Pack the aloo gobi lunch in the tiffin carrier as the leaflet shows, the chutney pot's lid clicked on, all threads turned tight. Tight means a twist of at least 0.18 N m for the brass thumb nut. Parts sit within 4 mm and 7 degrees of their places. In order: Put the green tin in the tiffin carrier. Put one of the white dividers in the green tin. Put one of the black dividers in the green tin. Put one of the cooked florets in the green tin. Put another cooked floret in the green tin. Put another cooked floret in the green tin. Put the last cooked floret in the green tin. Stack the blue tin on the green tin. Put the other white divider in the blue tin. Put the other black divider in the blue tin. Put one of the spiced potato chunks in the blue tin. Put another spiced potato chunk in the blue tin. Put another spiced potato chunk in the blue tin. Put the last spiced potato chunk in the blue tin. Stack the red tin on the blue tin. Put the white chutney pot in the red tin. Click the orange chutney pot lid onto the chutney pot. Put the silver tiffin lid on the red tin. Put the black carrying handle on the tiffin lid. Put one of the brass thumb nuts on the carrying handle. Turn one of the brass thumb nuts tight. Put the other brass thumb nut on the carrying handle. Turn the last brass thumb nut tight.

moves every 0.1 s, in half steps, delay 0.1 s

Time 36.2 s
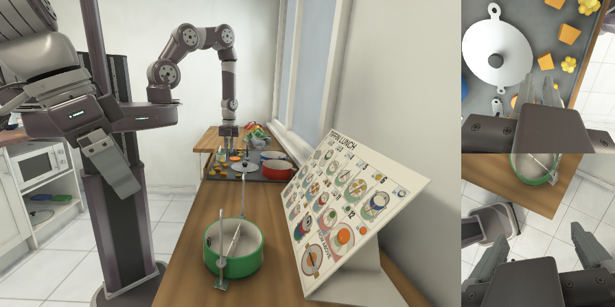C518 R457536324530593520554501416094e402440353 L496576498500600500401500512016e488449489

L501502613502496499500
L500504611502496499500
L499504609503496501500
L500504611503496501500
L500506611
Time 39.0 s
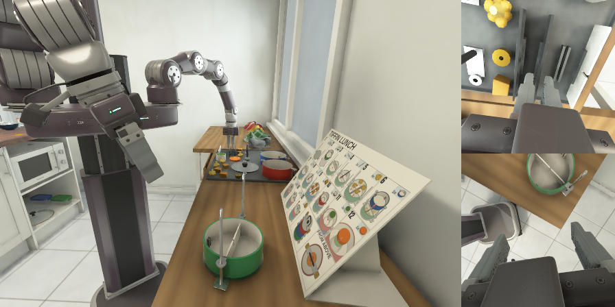C518 R461536338528593523562501421094e404438358 L498590560499600499400500505016e476478521

R503498519 L498512497
R499498506502498499500
hold
hold
L498498501502500499484
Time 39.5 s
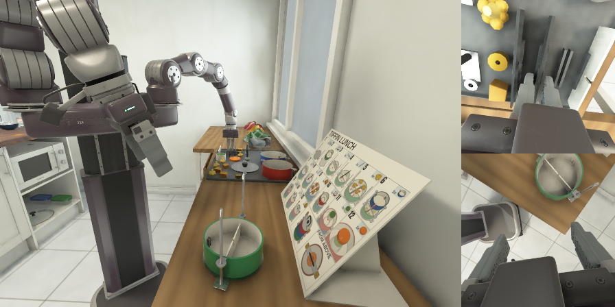C518 R462536342527593524565501424094e405437361 L498592559500600500400500505016e476481521

hold
L499498498
L498480497
L498452497
L499424488500498500500
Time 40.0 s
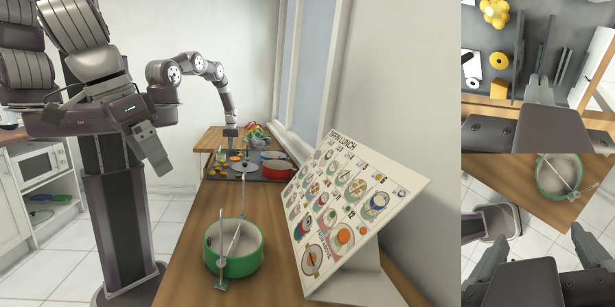C518 R462536342527593524565501424094e405437361 L498590559500600500400500505002e476479521

L499410470498494501500
L497418442498488501500
L499436416497484499500
L499456402497480499500
L499472395498478501500
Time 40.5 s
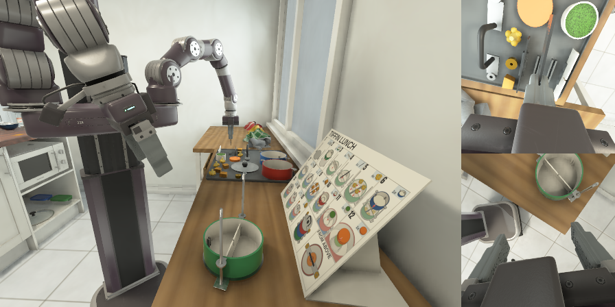C518 R462536342527593524565501424094e405437361 L498570545501600501400501495002e475457513

L499480392498478501500
L497482393497478499500
L497482393497478499500
L497484393497478499500
L498484390498478501500
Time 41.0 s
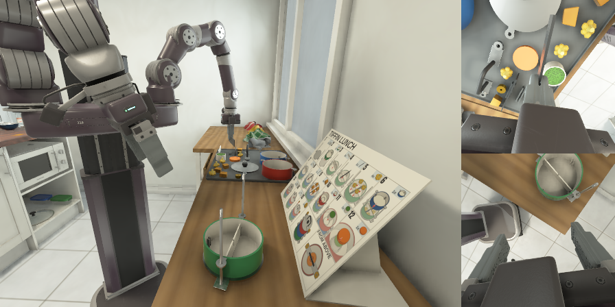C518 R462536342527593524565501424094e405437361 L498565516500600501403501474002e478443498

L498482390498478501500
L498482390497478499500
L496482391496478501500
L496482391497478499500
L496482391497478499500
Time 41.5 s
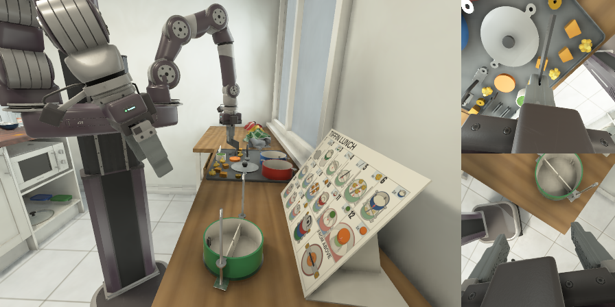C518 R462536342527593524565501424094e405437361 L498560487500600501411500454002e481436479

L497482393497478499500
L497484389497476499500
L496484391497478499500
L496482391497478502500
L496482391497478502500
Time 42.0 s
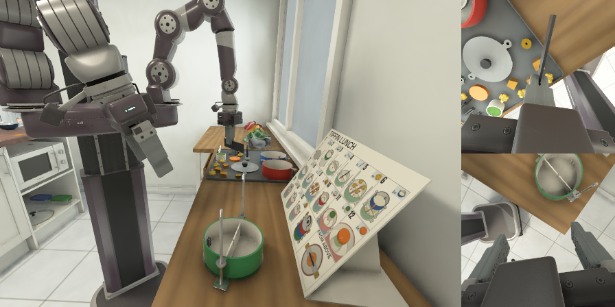C518 R462536342527593524565501424094e405437361 L498555458500600502423501437002e481430458

L497482389497478499500
L495482390497478499500
L495482390496476501500
L496482391496476501500
L496482391497478499500
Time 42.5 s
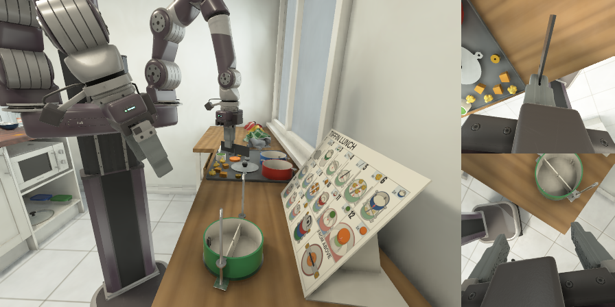C518 R462536342527593524565501424094e405437361 L498551428500600502438501421002e476428438

L498482390497478499500
L497482393497478502500
L498482390497478502500
L496482391497478499500
L497482393497478499500
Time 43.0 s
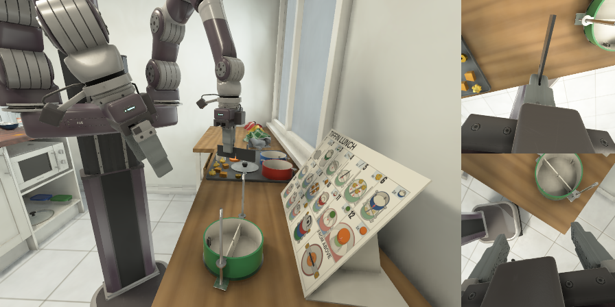C518 R462536342527593524564501424094e405437361 L498546399500600502456501410002e471429424

L498484397497478499500
L498486415497482499500
L497490439497488499500
L498492465498492501500
L499496488
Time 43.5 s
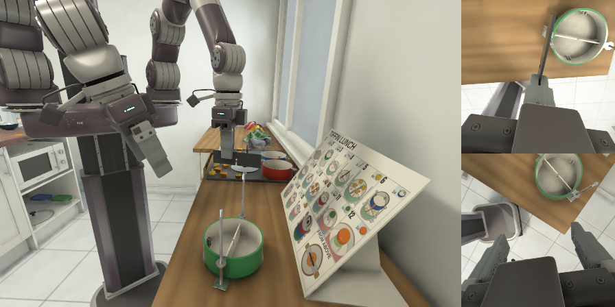C518 R462536341527593524565501424094e405437361 L498543377500600501471501404002e469433412

hold
hold
hold
hold
B501499500
B509493500
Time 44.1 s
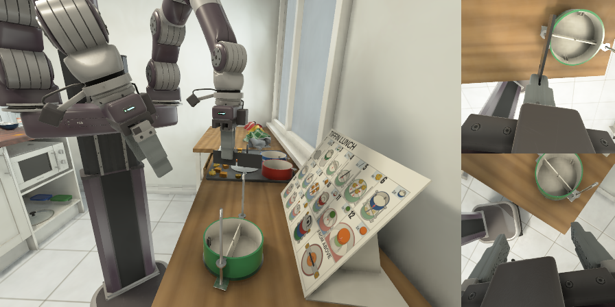C518 R462536342527593524565501424094e405437361 L498543376499600501472501404002e469434412

B520483500
B529474500
B533471500
L495500489 B531473499
B523480499
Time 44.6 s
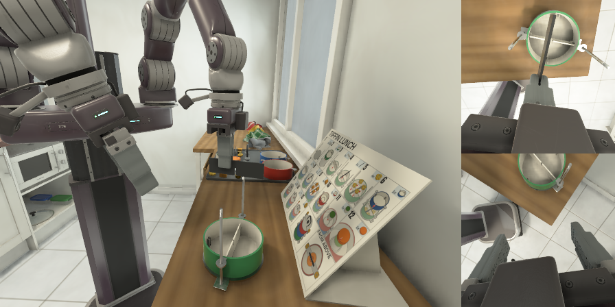C518 R461536323527593524564501423094e404437346 L497543357499600501471501404002e468434396

B510492500
hold
hold
L501498504
hold
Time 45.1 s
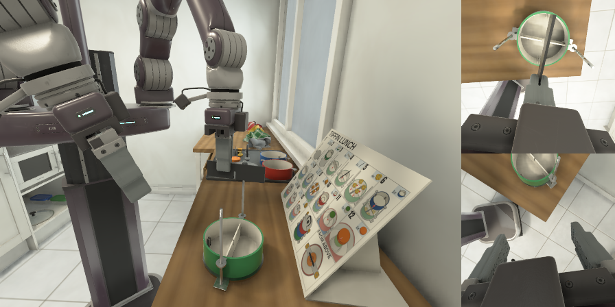C518 R461535321527593523564500424094e403436339 L497543355499600500472500404002e467433389

hold
hold
hold
hold
hold
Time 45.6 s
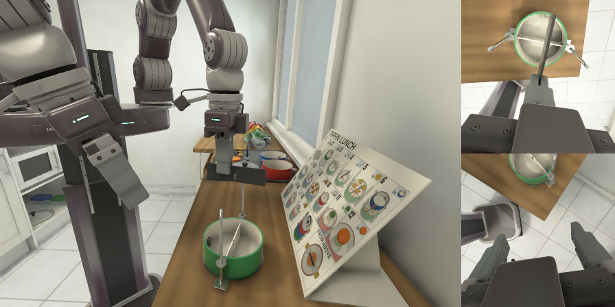C518 R461536318527593524564501423094e404437338 L497543353499600501471501404002e467433389

L500528500
L501562497499500498500
L501584497
L498590501
L497590502
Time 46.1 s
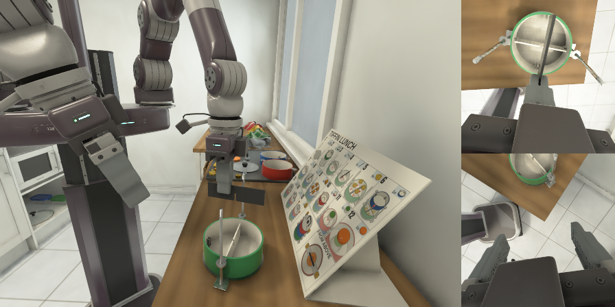C518 R461536318527593524564501424094e404437338 L497558353499600501471501404002e471441384

L497584502
L497564502
L498542501
L498518501
hold
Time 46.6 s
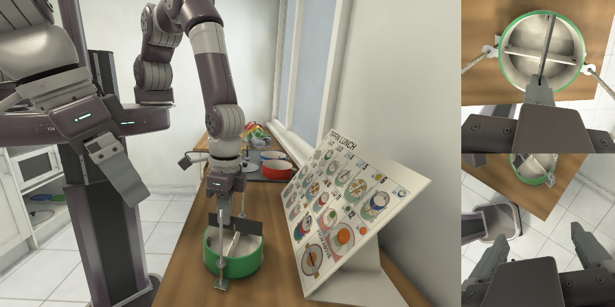C518 R461536319527593524564501424094e404437339 L497575353500600500471500404002e476455378

hold
L498498501
L498502501
L497514499
L496526498
L497526499
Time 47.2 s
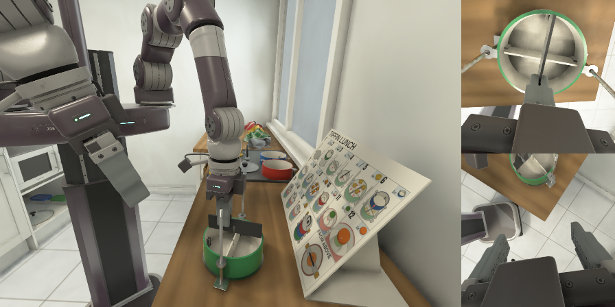C518 R461536319527593524564501424094e404437339 L497577353500600500471500404002e476457377

L497520502
L497516502
L498514501
L498512501
L498512501
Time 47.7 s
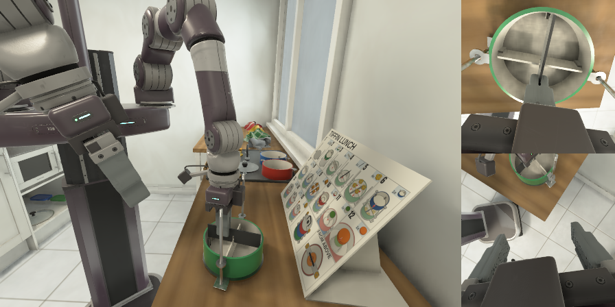C518 R461536319527593524564501424094e404437339 L497583353500600500471500404002e477462376

L498508501
hold
hold
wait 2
L498504501
L498510501
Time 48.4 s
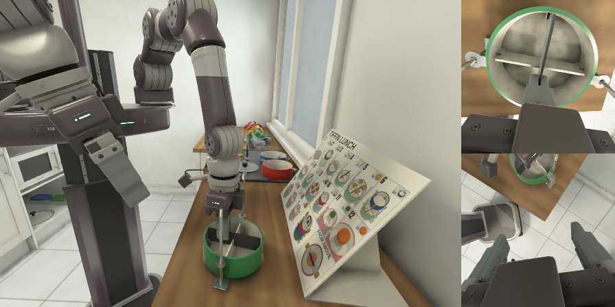C518 R461536319527593524564501424094e404437339 L497585353500600500471500404002e478464375

hold
hold
L498498501
hold
L498500501
L498506501
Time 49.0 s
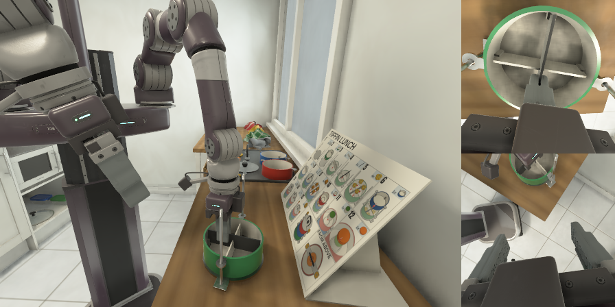C518 R461536319527593524564501424094e404437339 L496587353500600500471500404002e478465375

L498514501
L498514501
L498510501
L498504501
hold
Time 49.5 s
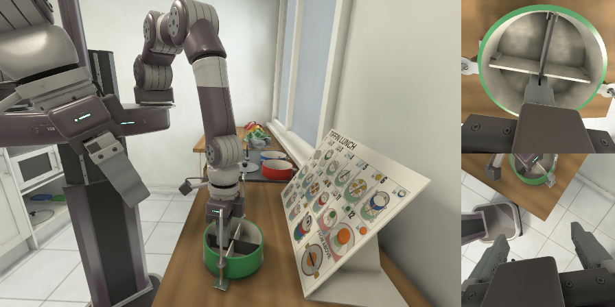C518 R461536319527593524564501424094e404437339 L496590353500600500471500404002e478468374

hold
L498500501500500500511
hold
hold
hold
L498484501
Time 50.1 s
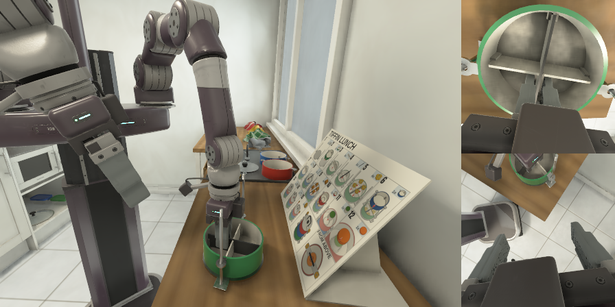C518 R461536319527593524564501424094e404437339 L496590353500600500471500404013e479468374

L498458501
L499436506
L497420514
L492420534500498500500
L488434564500494500500
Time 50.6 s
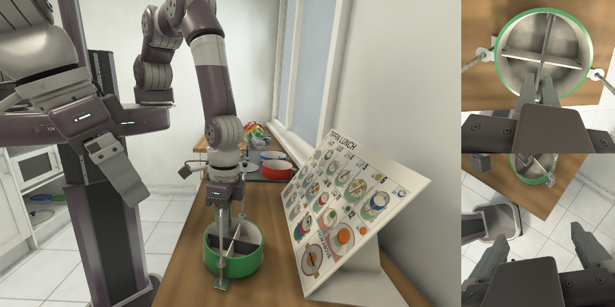C518 R461536319527593524564501424094e404437339 L497578354500600500471500404013e476457378

L485460585501492502511
L482486599501490502500
L481504604501490502500
L481510604503490501500
L481510604503490501500
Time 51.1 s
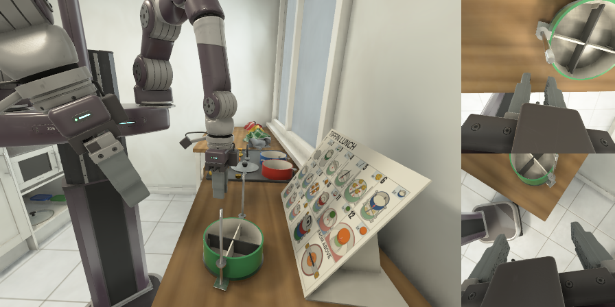C518 R461536319527593524564501424094e404437338 L493569377500600499479499402024e477444391

L481510604503490501500
Re502500499 L481510604500490500500e507506570
L480510606500492500500
L480508606501492502500
L483508603501490502500
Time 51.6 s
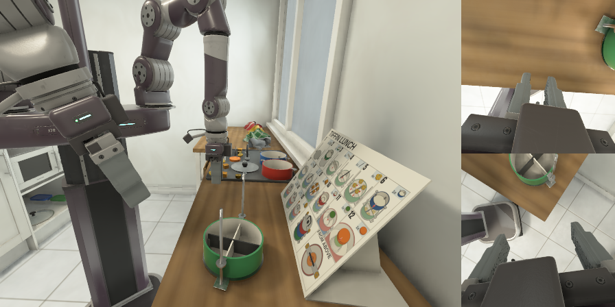C518 R461536319527593524564501424094e404437338 L488572405500600499488499401024e482445408

L483510603502490499500
L481510604502490499500
L481508604503490501500
L480510603503490501500
L480510603504490499500
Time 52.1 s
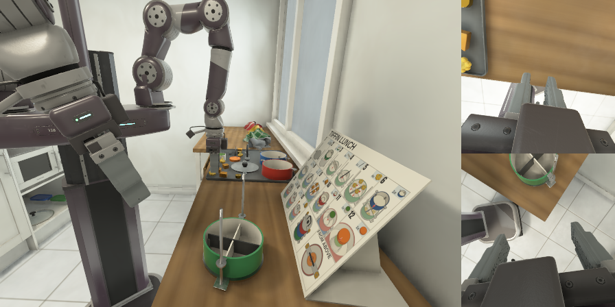C518 R461536319527593524564501424094e404437338 L484575433499600498497498400024e485447434

L480510603504490499500
L482508602503490501500
L481508597503490501500
L485508581504492499500
L488506557503494501500
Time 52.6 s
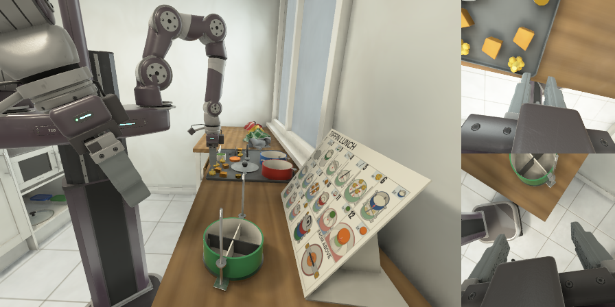C518 R461536319527593524564501424094e404437338 L479577461500600499506499400024e479450461

L492502534
hold
hold
hold
L499522498
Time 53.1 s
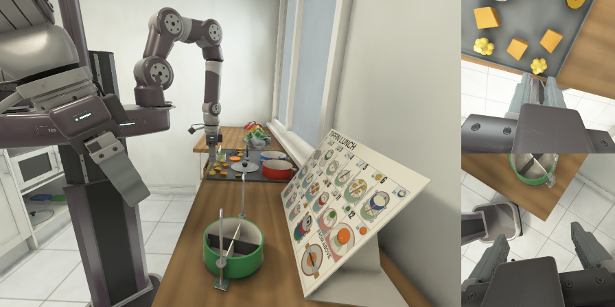C518 R461536319527593524564501424094e404437338 L478578469500600499509500400024e476451467

L499542498
L497544499
L497538499
L497528499
Re500498500 L497518499e499520498
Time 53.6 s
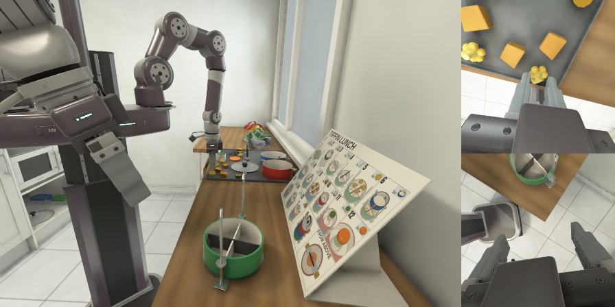C518 R461536319527593524564501424094e404437338 L478588469499600499509500400024e480461470

L496508498
L497500499502500499484
hold
hold
hold
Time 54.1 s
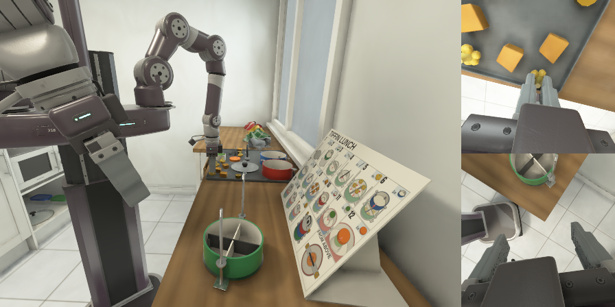C518 R461536319527593524564501423094e404437338 L478591469500600500508500400011e480463469

L499496498
L500478486499504498495
L503462469499512498500
L507464439500524500500
L511474413498536501500
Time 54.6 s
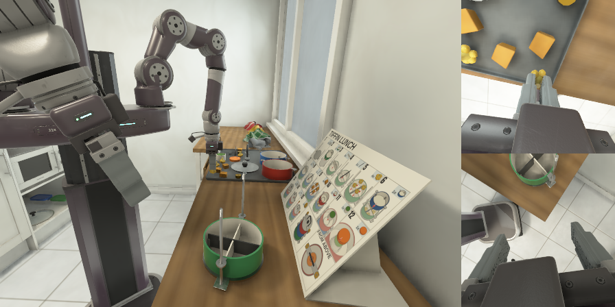C518 R461536319527593524564501424094e404437338 L479585464501600501502501400011e480459466

L515480401498540501500
L515480401497540499500
L514480399497542499500
L512480400497542499500
L512478400497540499500
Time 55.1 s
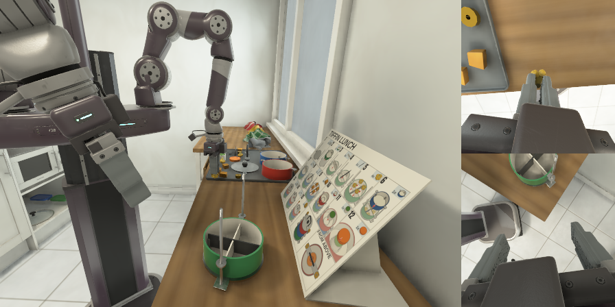C518 R461536319527593524564501424094e404437338 L484580437500600502465501406010e487453439

L513478402497540499500
L515480401497542499500
L515480401496542501500
L516478402497540502500
L516478402498542501500
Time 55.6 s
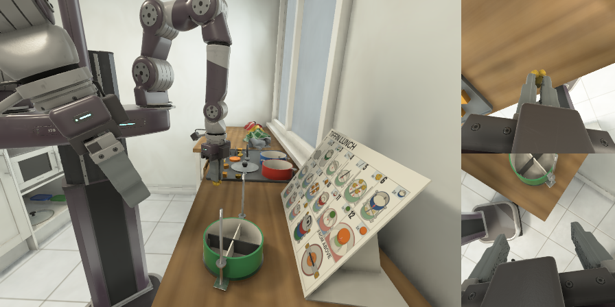C518 R461536319527593524564501424094e404437338 L488575410500600500432500426010e483448413

L513480404499542498500
L513480402499540498500
L515478398500540500500
L514478399498542501500
L515478398498542501500
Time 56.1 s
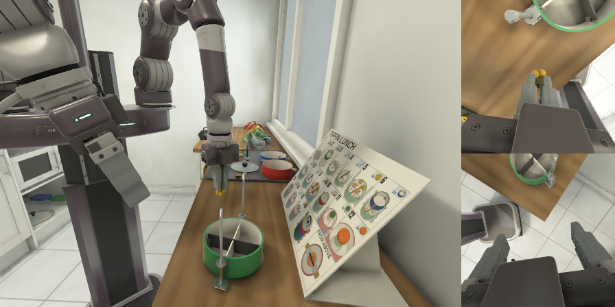C518 R461536319527593524564501423094e404437338 L493569383500600501410501457010e476445398

L518482401498540501500
L515502412497536499500
L512524429497530499500
L508534458497518499500
L504534485
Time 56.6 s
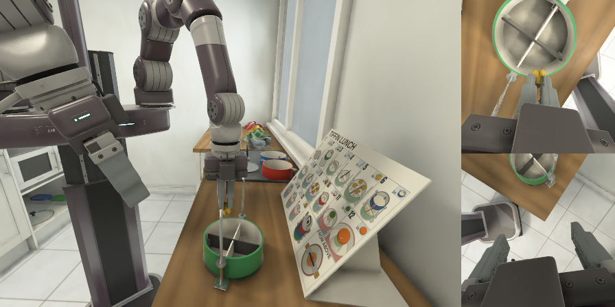C518 R461536319527593524564501423094e404437338 L497570360500600501401500488010e474450386

L499520498
hold
hold
hold
L498516501
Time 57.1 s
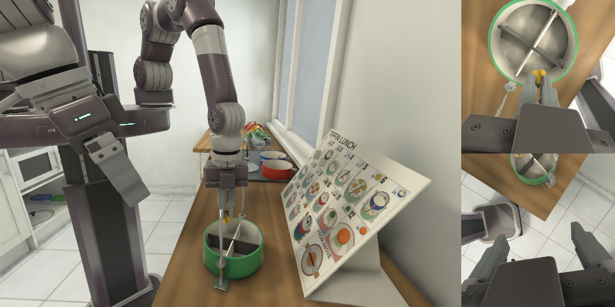C518 R461536319527593524564501424094e404437338 L498574359500600500401500490010e475454384

L498536501
L498542501
L498540501500500500500
L498536501
L498530501
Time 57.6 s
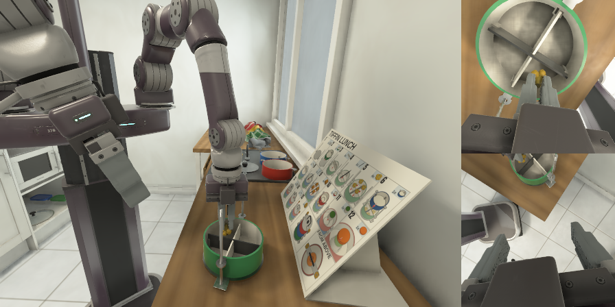C518 R461536319527593524564501423094e404437338 L498584359500600500401500490010e478462381

L497522502
L498514501
L498506501
hold
hold
L498500501500500500510
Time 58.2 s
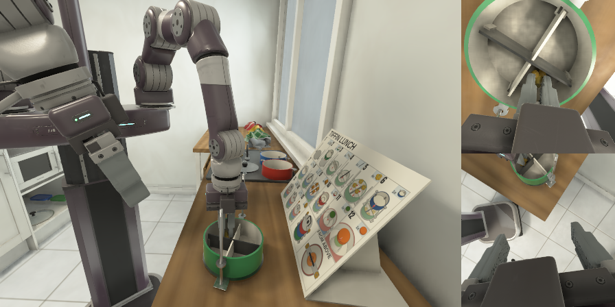C518 R461536319527593524564501424094e404437338 L498589359500600500401500489010e479467380

L498500501500500500506
hold
hold
L497482502
L497458502
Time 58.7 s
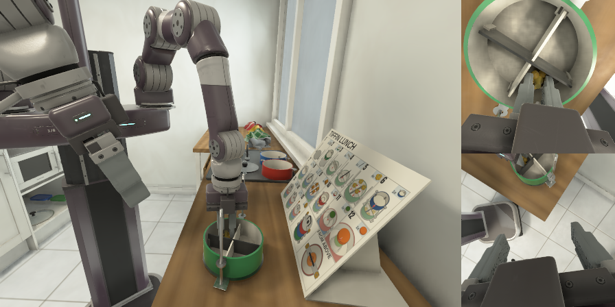C518 R461536319527593524564501424094e404437338 L498589359500600500401500490016e479467380

L498432501
L498412501
L496402512
L491404530
L487428555503500501508
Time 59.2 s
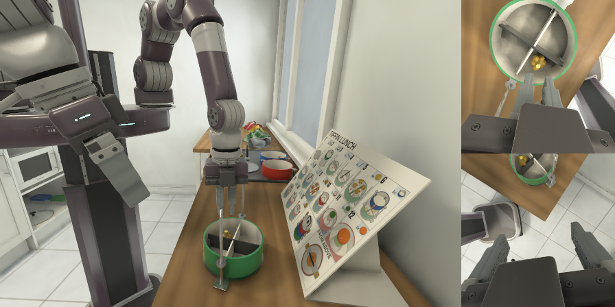C518 R461536319527593524564501424094e404437338 L497570360500600499401500490016e474451385

L482472584503502501500
L482502602
L483512606501502502500
L484514605501504502500
L485514607
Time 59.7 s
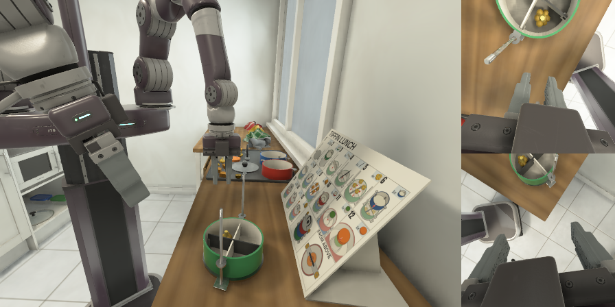C518 R461536319527593524564501424094e404437338 L493563382500600500400500491024e473440399

L485514607502502499500
L485514607502502499500
L486514608
L486512608502502499500
L485514609500504500500
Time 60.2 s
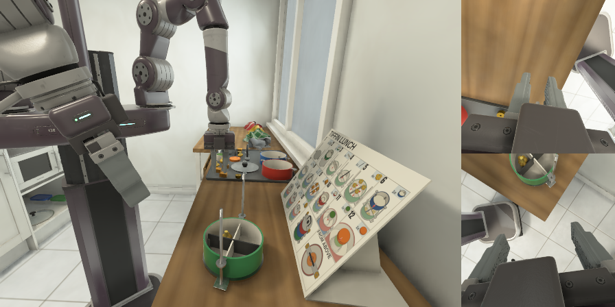C518 R461536319527593524564501424094e404437338 L490567411500600500400500493024e479440415

L489512604
L491510605503502501500
L491508608504504499500
L488508610
L489508609
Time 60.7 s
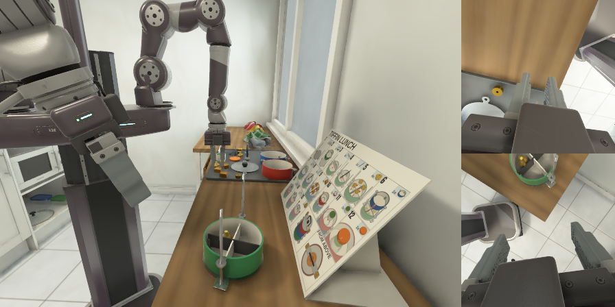C518 R461536319527593524564501424094e404437338 L486571440500600499400500496024e481444439

L491510608503502501500
L492510609503504501500
L490512610
L488512610504502499500
L486510608
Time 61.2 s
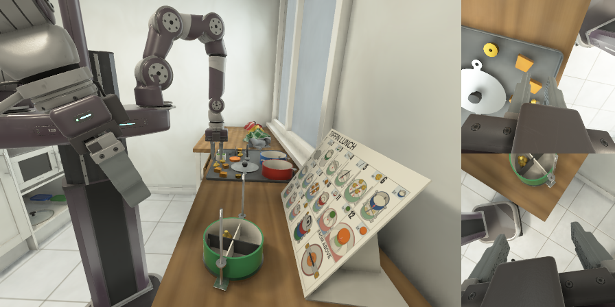C518 R461536319527593524564501424094e404437338 L483575468500600498400500499024e478448465

L490508606503502501500
L493508589
L494508567503502501500
L496502541
L498498518
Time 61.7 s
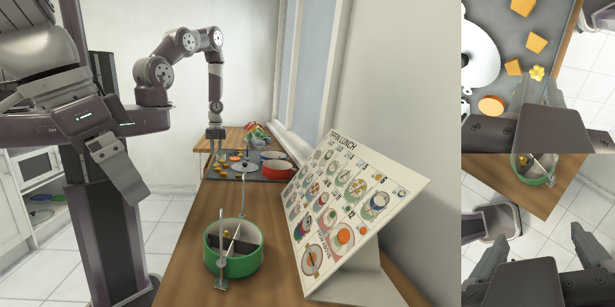C518 R461536319527593524564501424094e404437338 L481579492500600499400500500024e476452486

hold
hold
hold
L501520502
L498542501
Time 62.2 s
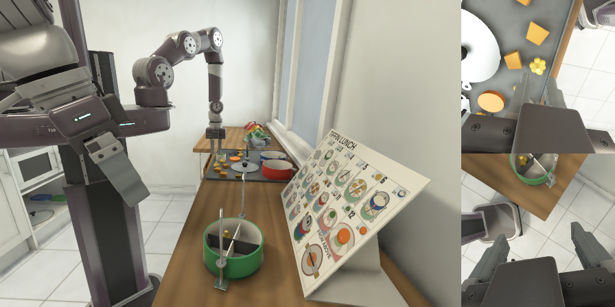C518 R461536319527593524564501424094e404437338 L480579495500600500400500501024e476452487

L496544498
L497534499
L499526498
L500518500
L498508501
